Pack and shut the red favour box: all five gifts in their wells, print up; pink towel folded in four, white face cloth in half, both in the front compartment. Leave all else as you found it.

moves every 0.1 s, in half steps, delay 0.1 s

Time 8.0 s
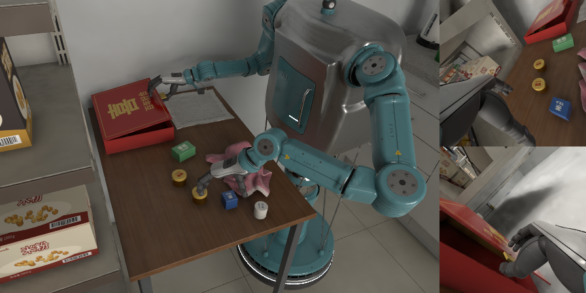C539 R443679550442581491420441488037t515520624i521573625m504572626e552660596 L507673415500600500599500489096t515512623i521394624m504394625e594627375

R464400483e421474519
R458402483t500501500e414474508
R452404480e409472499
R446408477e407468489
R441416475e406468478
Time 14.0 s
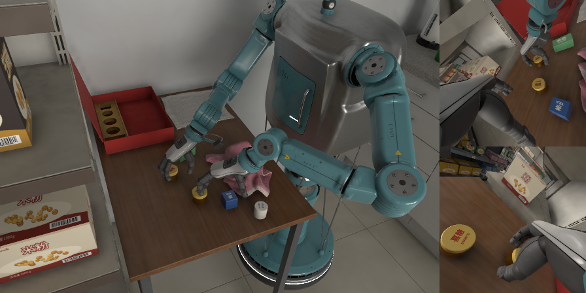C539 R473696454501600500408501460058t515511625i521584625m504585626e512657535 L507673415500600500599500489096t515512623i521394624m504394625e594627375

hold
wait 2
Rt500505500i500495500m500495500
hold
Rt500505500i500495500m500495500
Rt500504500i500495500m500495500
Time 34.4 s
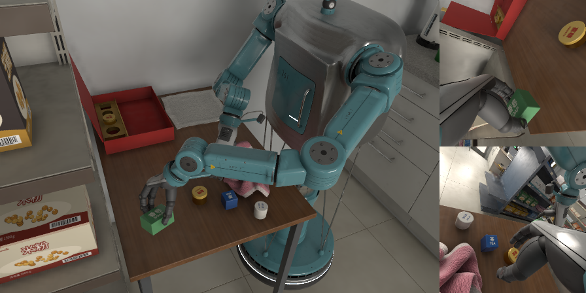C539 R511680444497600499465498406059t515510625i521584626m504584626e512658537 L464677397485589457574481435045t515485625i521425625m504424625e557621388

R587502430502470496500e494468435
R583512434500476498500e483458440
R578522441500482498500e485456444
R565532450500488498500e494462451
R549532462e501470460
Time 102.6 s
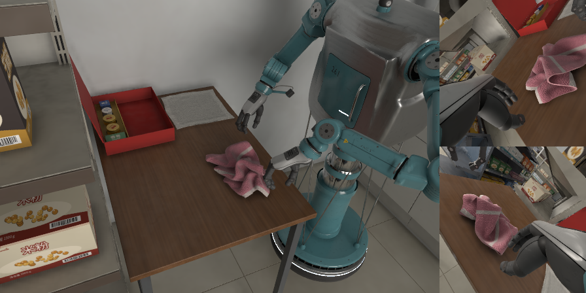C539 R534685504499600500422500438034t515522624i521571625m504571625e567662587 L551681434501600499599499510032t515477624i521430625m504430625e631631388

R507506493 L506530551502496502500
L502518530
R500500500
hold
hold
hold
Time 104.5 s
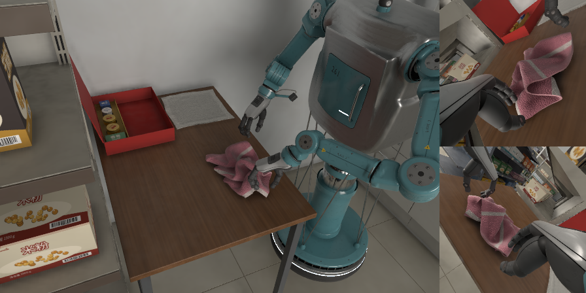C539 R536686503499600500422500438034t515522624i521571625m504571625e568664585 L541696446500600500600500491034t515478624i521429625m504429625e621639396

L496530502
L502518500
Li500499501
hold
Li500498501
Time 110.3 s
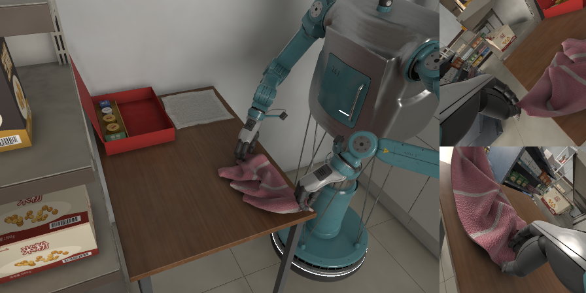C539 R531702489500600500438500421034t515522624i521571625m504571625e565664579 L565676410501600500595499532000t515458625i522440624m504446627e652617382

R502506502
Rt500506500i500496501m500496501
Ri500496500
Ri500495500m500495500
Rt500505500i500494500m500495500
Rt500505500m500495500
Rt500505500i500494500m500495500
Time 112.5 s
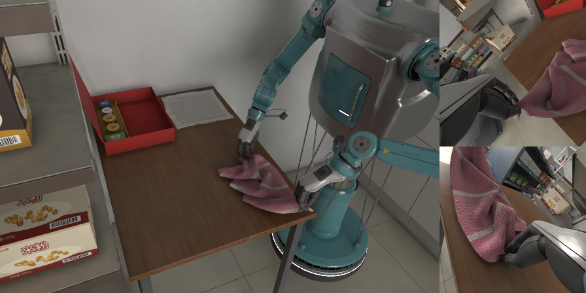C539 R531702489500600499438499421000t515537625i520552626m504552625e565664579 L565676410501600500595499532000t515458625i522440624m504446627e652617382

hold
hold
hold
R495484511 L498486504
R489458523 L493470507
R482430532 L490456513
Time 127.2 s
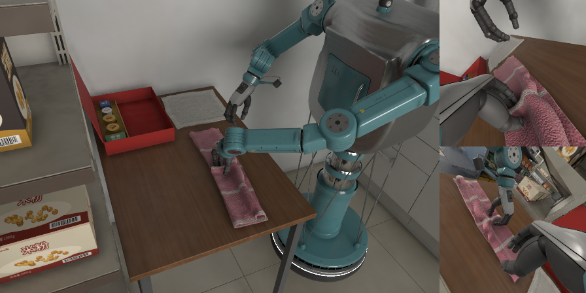C539 R523678511500600500422500438028t515525624i521568625m504568625e553651595 L508701471500600500541500409030t515479624i521435625m504435625e582632434

Lt501495500i500504500m500504500
Lt501495500i500504500m500504500
Lt501495500i500505500m500504500
Lt500494500i500505500m500504500
Lt500493500i500506500m500505500
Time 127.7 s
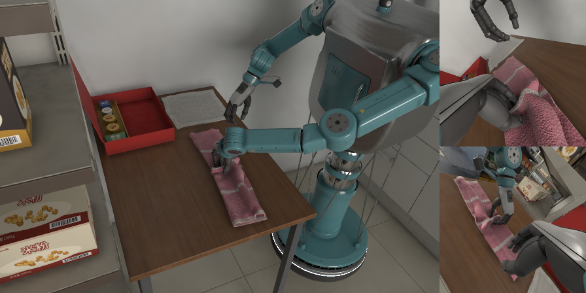C539 R523678511500600500422500438028t515525624i521568625m504568625e553651595 L508701471500600500541500409021t515476625i521439626m504440625e582632434

Li500506500m500505500
Lt501498499i500507499m500505500
Li500508499m500506500
Li500502499
Lm500505500
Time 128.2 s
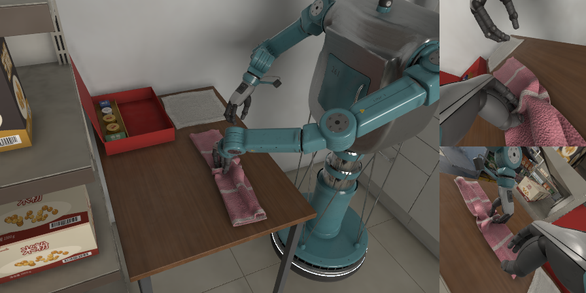C539 R523678511500600500422500438028t515525624i521568625m504568625e553651595 L508701471500600500541500409013t514475624i521446626m504446626e582632435

Lm500506499
Lt501498500m500504500
Lt501491499i500505499m500502499
Lt502483496i499510496m501504497
Lt503477494i499514495m501507496
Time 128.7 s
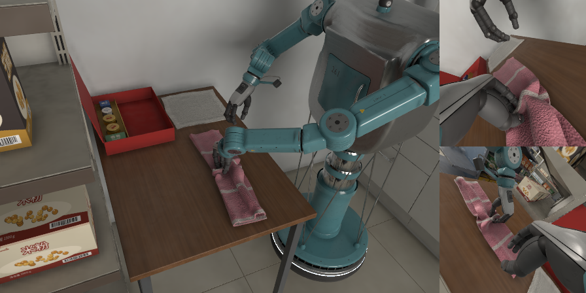C539 R523678511500600500422500438028t515525624i521568625m504568625e553651595 L508701471499600500541500409011t514474624i521447625m504450626e582632435

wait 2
Lt503480494i498513495
Lt503479494m500508497
hold
Li498513494
L502496498t503478493i498514494m500509496
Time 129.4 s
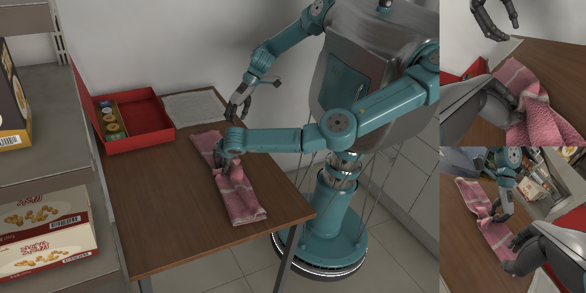C539 R523678511500600500422500438028t515525624i521568625m504568625e553651595 L508701471500600500541500409006t514471624i522449625m505450626e582632434

L502472498
L502442498e501472460
L502416498
L502402498t503478493
L500400500
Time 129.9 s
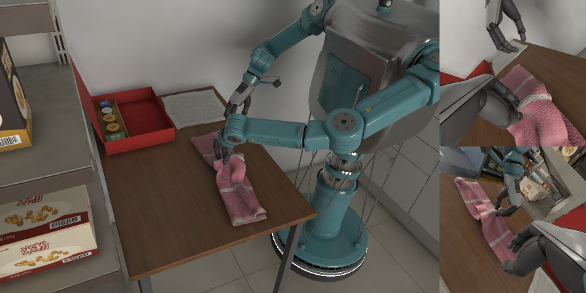C539 R523678511500600500422500438028t515525624i521568625m504568625e554650595 L509688471500600499541499409005t514470624i524450625m504451626e582628427

L498398500
L500398500
L502400498e492450481
L500400500e494446485
L500400500e493446491
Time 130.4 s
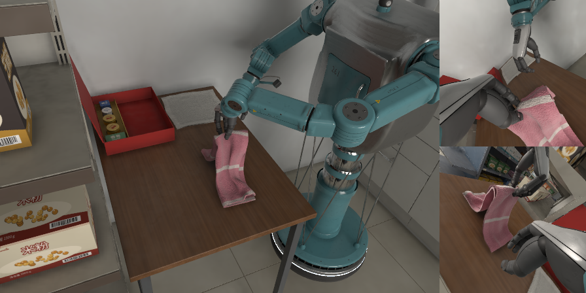C539 R523678511500600500422501438028t515525624i521568625m504568625e554651595 L509661471500600499541499409005t514470624i524450625m504451626e581616420

L500400500e493448495
L500400500e492448499
L500402500e494450503
L500410502e493452507
L500424502e495458509
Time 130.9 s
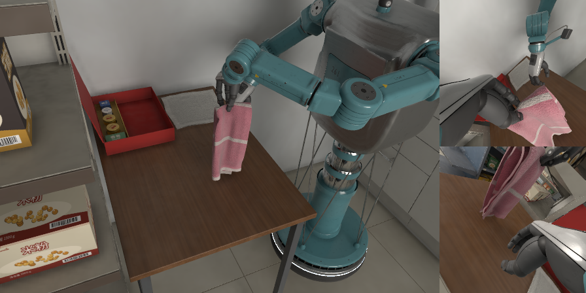C539 R522678511500600500422500438028t515525624i521568625m504568625e553651595 L509635471500600499541500409005t514470624i524450625m504451626e579602418

L500450500e495470507
L500478500
L500496500
hold
hold
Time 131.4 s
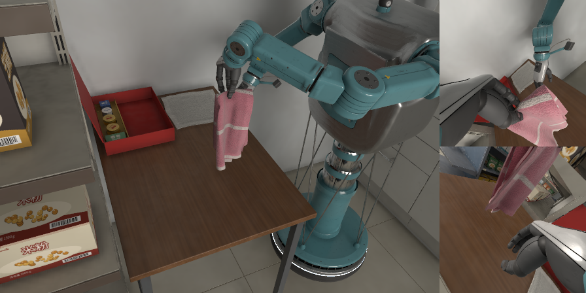C539 R522678511500600501422501438028t515525624i521568625m504568625e554651595 L509626471500600499541499409005t514470624i524450625m504451626e579595420

hold
hold
hold
hold
hold
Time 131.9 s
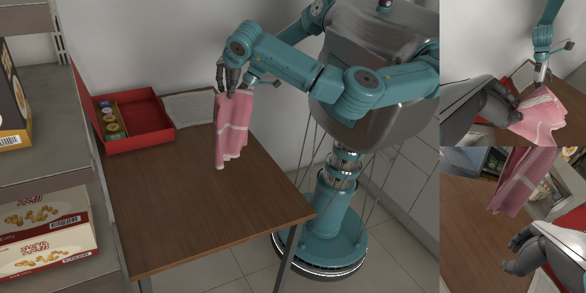C539 R522678511500600500422501438028t515525624i521568625m504568625e554651595 L509626471500600499541500409005t514470624i524450625m504451626e579595420

hold
hold
hold
hold
hold
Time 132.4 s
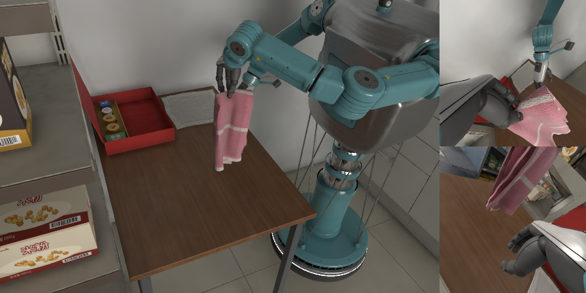C539 R522678511500600500422501438028t515525624i521568625m504568625e553651595 L509626471500600499541500409005t514470624i524450625m504451626e579595420

hold
hold
hold
hold
hold
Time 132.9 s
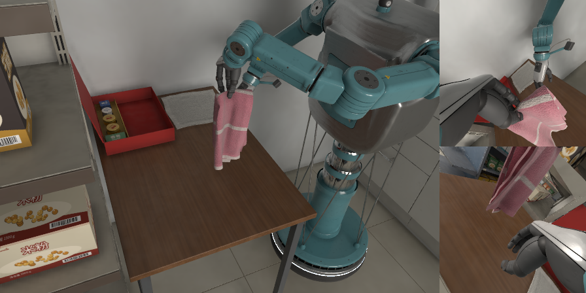C539 R522678511500600500422501438028t515525624i521568625m504568625e553651595 L509626471500600499541500409005t514470624i524450625m504451626e579595420

hold
hold
R500494500
R500490500
hold
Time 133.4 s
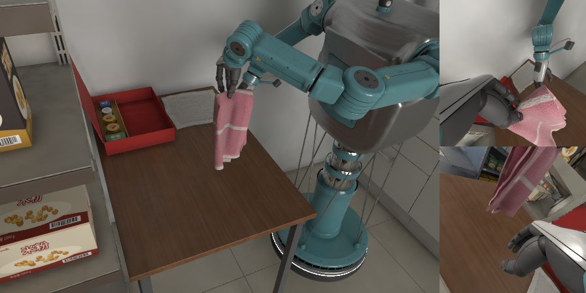C539 R522677511500600501422500438028t515525624i521568625m504568625e553651595 L509626471500600499541500409005t514470624i524450625m504451626e579595420

hold
hold
hold
hold
hold
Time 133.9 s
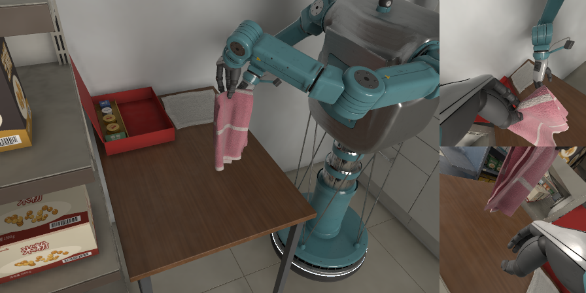C539 R522677511500600500422500438028t515525624i521568625m504568625e553650595 L509626471500600499541500409005t514470624i524450625m504451626e579595420

B501500499
B503499492
R500500500 B507499482
B511498471
B514498462
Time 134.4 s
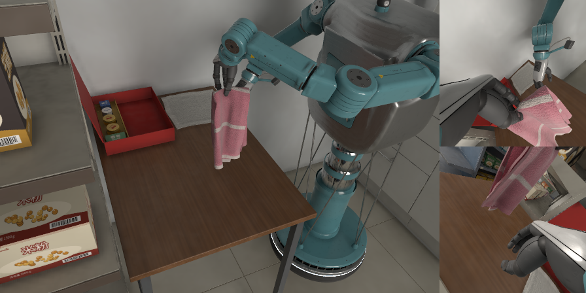C539 R521677514500600500420500440028t515525624i521568625m504568625e554650597 L505626475500600499537500407005t514470624i524450625m504451626e575595421

B517497453
B520496444
Lm501509496 B522495437
B524495432
Li496514494 B526495427
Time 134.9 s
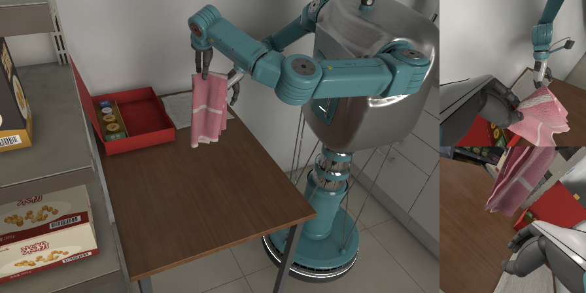C539 R512677536500600500409500458028t515525624i521568625m504568625e561650609 L489626501500600499518499402004t515470624i524450625m504451626e548595433

Lt502477493 B527495424
B528494423
Lt502476493 B528494423
B527494423
B526494426
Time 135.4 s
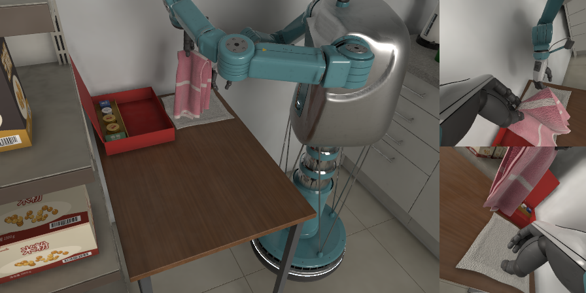C539 R508677570500600500401501487028t515525624i521568625m504568625e576650625 L476626543500600499488499401004t516470625i526451625m503451626e512595460

Lt501476492i494514494 B524495431
B522495436
Lt501476492 B520496443
Li502516493 B518497451
B515498459
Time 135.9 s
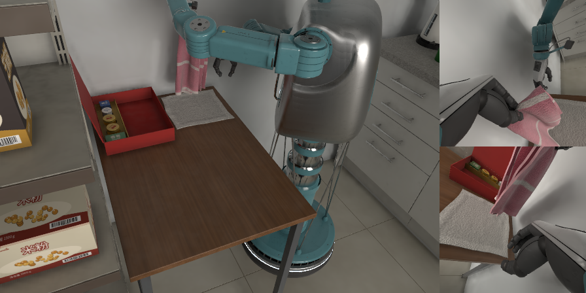C539 R513677598500600500401500511028t515525624i521568625m504568625e593650635 L475626580500600499464499407004t514470625i517450625m503452626e489595492

B511498469
B507499479
Li501517493 B504499490
hold
hold
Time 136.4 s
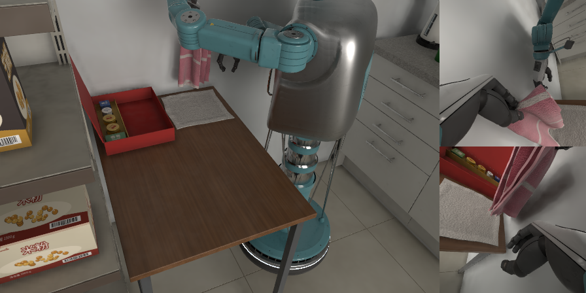C539 R516677608501600500402500520028t515525624i521568625m504568625e600650638 L476626593500600500456499410004t516470625i520450626m503452626e482595506

hold
hold
hold
hold
hold
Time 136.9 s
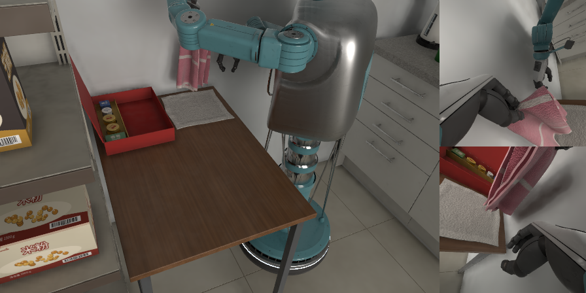C539 R516677607501600500402501520028t515525624i521568625m504568625e600650638 L476626592500600500456500410004t516470625i521450625m503452626e482595506

hold
hold
hold
hold
hold
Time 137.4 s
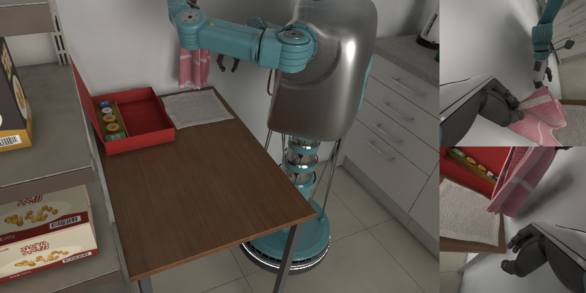C539 R516677607501600500402501520028t515525624i521568625m504568625e600650638 L476626592500600500456500410004t516470625i521450625m503452626e482595506

hold
L473496492
L445494483
L427492475503496500500
L420492474506490500500
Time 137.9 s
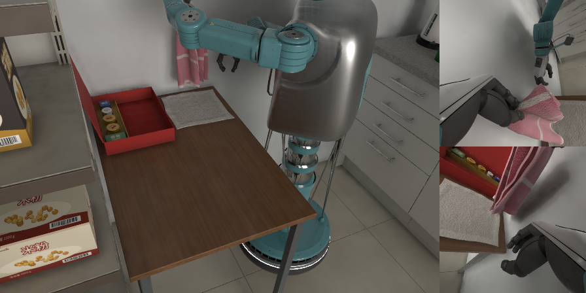C539 R516677607501600500402500520028t515525624i521568625m504568625e600650638 L469625590500600500456500410004t516470625i521450625m503452626e482595507

L423494474508480500500
L430498475511472500500
L434500477511468500500
L437500477513466499500
L440500480514466500500
